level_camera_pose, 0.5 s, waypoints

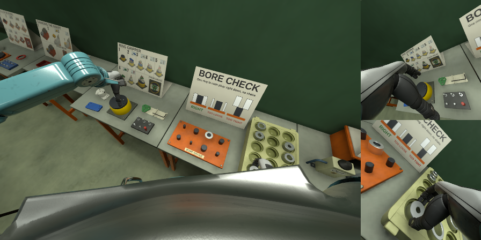R 375 684 132, 0 100 0, 39 0 92, 47, tips 15 15 124, 21 77 125, 4 77 126. L -258 414 401, 0 100 0, 11 0 -99, 96, tips 15 12 123, 21 -106 124, 4 -106 125. Base. Camera 1622, 0 85 53, 100 0 0
R594671283500600500539500592047t500500500i500500500m500500500 L436604350500600500511500401096t500500500i500500500m500500500 B500500500

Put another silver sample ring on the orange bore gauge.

R594672283500600500539500592027t504539488i499475494m501486496
